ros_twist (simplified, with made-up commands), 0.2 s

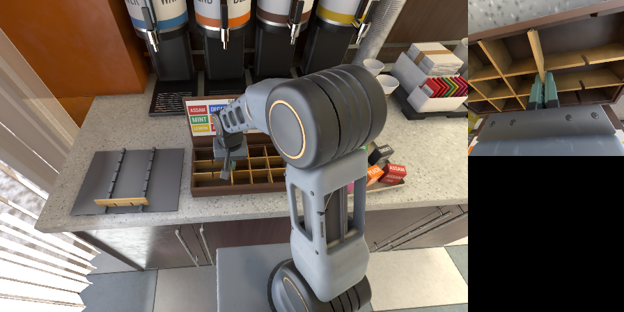R 427 141 58, 0 -1 -100, 0 100 -1, 3. Base. Head -4 53. Camera 13 161 646, 60 -4 -80, -7 -100 0

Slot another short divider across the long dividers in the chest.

twist: {linear: {x: 0.000, y: 0.000, z: 0.000}, angular: {x: 0.00, y: 0.00, z: 0.00}}
gripper: {position: 0.000}
cmd_vel: {linear: {x: 0.000, y: 0.000}, angular: {z: 0.00}}
head: {pan: 0.00, tilt: 0.00}
